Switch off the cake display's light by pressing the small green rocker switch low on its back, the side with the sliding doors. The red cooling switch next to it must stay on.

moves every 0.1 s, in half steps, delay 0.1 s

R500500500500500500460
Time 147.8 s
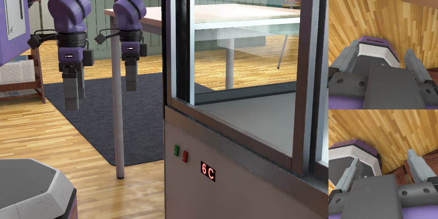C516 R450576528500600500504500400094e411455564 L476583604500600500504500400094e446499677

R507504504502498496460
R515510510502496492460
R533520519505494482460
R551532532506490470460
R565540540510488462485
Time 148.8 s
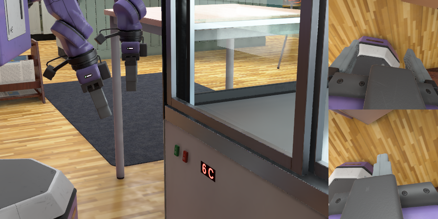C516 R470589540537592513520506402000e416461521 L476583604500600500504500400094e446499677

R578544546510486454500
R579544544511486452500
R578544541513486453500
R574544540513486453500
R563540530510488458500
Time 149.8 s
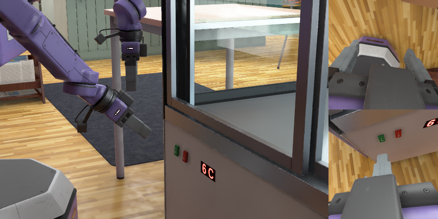C516 R490602551569567528535503406000e418507485 L476583604500600500504500400094e446499677

hold
hold
R512524506502496492500
R526550511505494487500
R544580515506492479500
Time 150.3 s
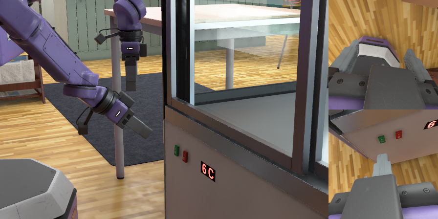C516 R491605552571564530537503407000e419511485 L476583604500600500504500400094e446499677

R554594521506490474500
R561588526506490474500
R560572528507492477500
R554546527505494485500
R544526524
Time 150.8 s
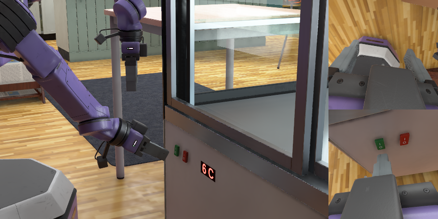C516 R503620556578552536542500409000e428528492 L476583604500600500504500400094e446499677

R535510520
R527502514
R520500510
hold
hold
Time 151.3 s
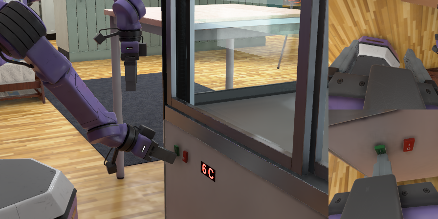C516 R506621558578551537543500409000e430530494 L476583604500600500504500400094e446499677

hold
R502498501
R483494494e481502484
R458486481
R430476469500500500540 L498498499
R419466461501500498540
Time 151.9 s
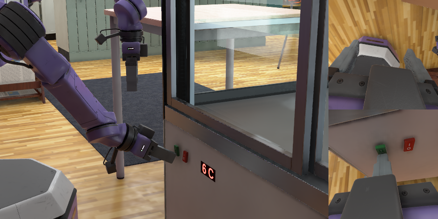C516 R503620557578550537543500410000e426529490 L477583605500600500505500400094e446499678

R422460463501500498540
R437462470500500500540
R454468479500500500539 L500500500
R474478489
hold
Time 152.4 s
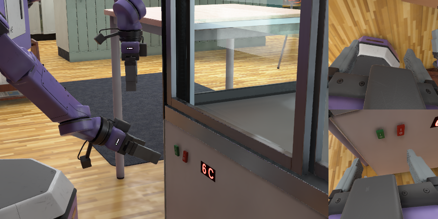C516 R490613550578550537543500409094e413525482 L476583604500600500504500400094e446499677

R497496501
hold
hold
hold
hold
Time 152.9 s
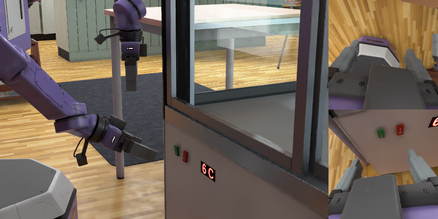C516 R489613550578550537543500410094e412525481 L476583604500600500504500400094e446499677

R500500500
hold
hold
hold
hold
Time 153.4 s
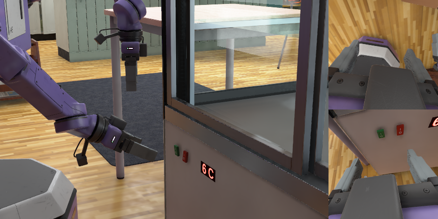C516 R489613550578550537543500410094e412525481 L476583604500600500504500400094e446499677

done
